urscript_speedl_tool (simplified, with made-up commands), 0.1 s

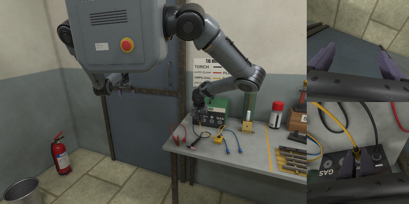R 283 535 1081, 19 91 36, -89 0 46, 16. L -239 436 1352, 0 100 0, -96 0 29, 94. Base. Camera 1379, -2 34 94, 100 6 0

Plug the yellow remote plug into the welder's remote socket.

right: speedl(in_tool([-0.078, -0.012, 0.052, 0.03, 0.04, 0.12]), a=5)
right: rq_move(255)
left: speedl(in_tool([0.000, 0.000, 0.000, 0.00, 0.00, 0.00]), a=5)
left: rq_move(0)
set_base([0.000, 0.000, 0.00])
